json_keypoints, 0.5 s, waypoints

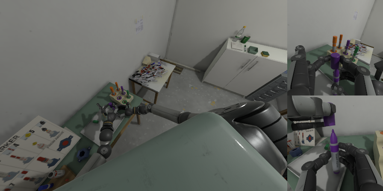R 534 25 76, 42 90 -8, 89 -43 -17, 15, tips 0 -17 144, 23 15 146, 0 15 147, -23 16 146. L 546 38 173, 94 -30 -17, -30 -95 2, 17, tips 0 18 144, 23 -86 142, 0 -16 146, -23 -77 145. Base. Camera 119 -31 805, 52 -25 -82, -43 -90 0
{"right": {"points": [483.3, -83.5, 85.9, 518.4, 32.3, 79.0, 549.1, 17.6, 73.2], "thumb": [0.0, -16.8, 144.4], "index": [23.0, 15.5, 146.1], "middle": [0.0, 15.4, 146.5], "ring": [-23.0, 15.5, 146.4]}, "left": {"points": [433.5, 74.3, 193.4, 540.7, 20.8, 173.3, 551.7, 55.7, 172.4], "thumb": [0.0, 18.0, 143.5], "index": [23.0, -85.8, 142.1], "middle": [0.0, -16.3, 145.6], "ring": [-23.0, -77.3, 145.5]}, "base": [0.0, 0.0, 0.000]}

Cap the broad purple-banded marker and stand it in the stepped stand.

{"right": {"points": [483.7, -83.0, 84.6, 525.4, 29.6, 76.4, 543.2, 21.0, 73.1], "thumb": [0.0, 9.3, 131.4], "index": [23.0, -0.4, 139.2], "middle": [0.0, -0.9, 140.0], "ring": [-23.0, 0.1, 140.7]}, "left": {"points": [432.6, 74.0, 188.3, 542.3, 27.5, 170.8, 548.9, 48.1, 170.3], "thumb": [0.0, -7.5, 130.5], "index": [23.0, -89.1, 139.7], "middle": [0.0, 22.1, 121.3], "ring": [-23.0, -77.2, 145.5]}, "base": [-0.1, -0.1, 0.000]}
